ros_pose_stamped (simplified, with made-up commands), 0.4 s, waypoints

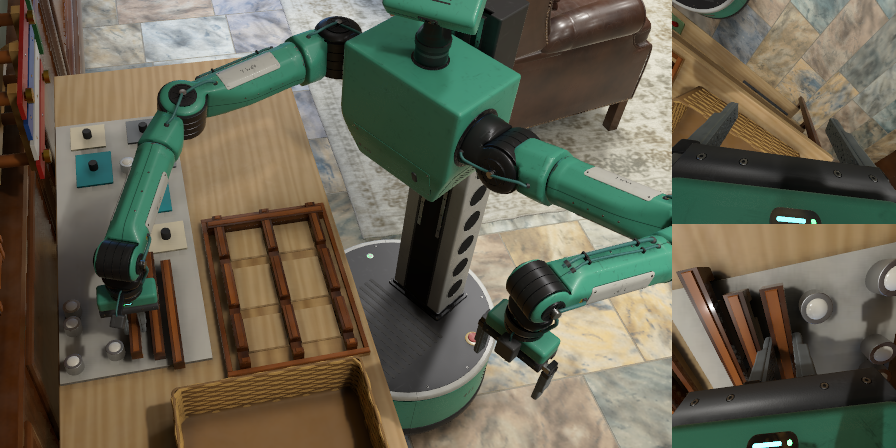R 774 -100 826, 0 0 -100, 86 -51 0, 21. L 438 538 1059, 0 0 -100, 0 100 0, 110. Base. Camera 1190 824 2195, -49 -46 -74, -72 70 5
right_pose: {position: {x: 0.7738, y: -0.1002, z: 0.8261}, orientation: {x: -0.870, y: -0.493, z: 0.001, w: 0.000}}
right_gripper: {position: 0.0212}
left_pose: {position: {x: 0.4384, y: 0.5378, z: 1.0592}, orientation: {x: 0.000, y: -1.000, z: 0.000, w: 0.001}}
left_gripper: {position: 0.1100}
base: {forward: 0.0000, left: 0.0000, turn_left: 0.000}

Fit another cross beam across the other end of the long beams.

right_pose: {position: {x: 0.7494, y: -0.0671, z: 0.8585}, orientation: {x: -0.921, y: -0.389, z: 0.000, w: 0.000}}
right_gripper: {position: 0.0003}
left_pose: {position: {x: 0.4380, y: 0.5381, z: 1.0591}, orientation: {x: 0.000, y: -1.000, z: 0.000, w: 0.000}}
base: {forward: 0.0000, left: 0.0001, turn_left: 0.000}
